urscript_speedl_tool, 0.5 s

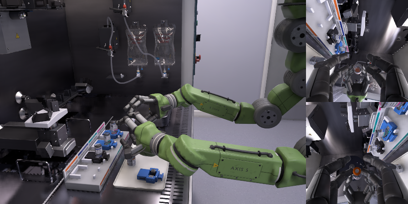R -87 338 791, -85 10 -52, 13 99 -3, 30, tips 18 -23 147, 18 23 147, -18 15 146, -18 -15 146. L -92 339 679, -64 11 76, -14 -99 3, 45, tips 18 31 146, 18 -31 147, -18 -30 147, -18 30 146. Base. Camera 1401, -1 34 94, 100 3 0

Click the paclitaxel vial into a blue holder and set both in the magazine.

speedl(in_tool([-0.001, 0.000, 0.001, 0.00, 0.00, 0.00]), a=5) # right
rq_move(195) # right
set_thumb([0.000, 0.000, 0.000]) # right
set_index([0.000, 0.000, 0.000]) # right
set_middle([0.000, 0.000, 0.000]) # right
set_ring([0.000, 0.000, 0.000]) # right
speedl(in_tool([-0.023, 0.003, 0.037, 0.00, 0.00, 0.00]), a=5) # left
rq_move(164) # left
set_thumb([0.000, 0.000, 0.000]) # left
set_index([0.000, 0.000, 0.000]) # left
set_middle([0.000, 0.000, 0.000]) # left
set_ring([0.000, 0.000, 0.000]) # left
set_base([0.000, 0.000, 0.000])
